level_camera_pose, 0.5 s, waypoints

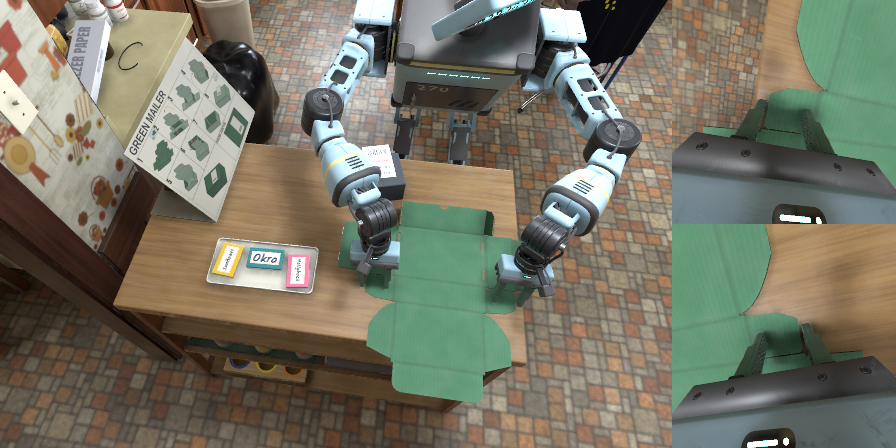R 78 1002 435, 2 95 -31, -99 6 12, 50. L 398 1002 388, -12 95 -30, -98 -7 16, 50. Base. Camera 1879, -1 86 52, 100 2 0
R520751359502595469401506512050 L599750347488595470402493516050 B500500500

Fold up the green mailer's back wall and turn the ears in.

R523748358505595469401509511048 L596748348486595471402491518048
